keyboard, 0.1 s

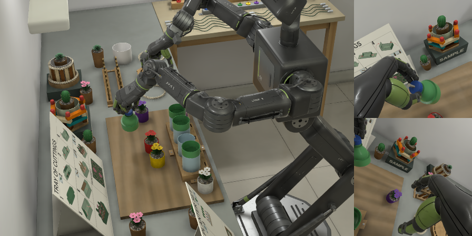R -111 1042 1759, 1 100 0, -100 1 5, 87, tips 15 -4 124, 24 98 125, 7 97 125, -10 40 66, -21 39 60. L -219 1082 1547, -4 97 25, 98 -2 22, 24, tips 14 -26 124, 24 -64 125, 6 -66 125, -10 -43 56, -22 -42 51. Base. Camera 1301, -2 59 81, 100 4 0

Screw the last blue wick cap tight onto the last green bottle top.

R> x1 L> d9 r12 s3 i5 q8 l2 x15 thumb 1 -2 -1 middle 0 1 0
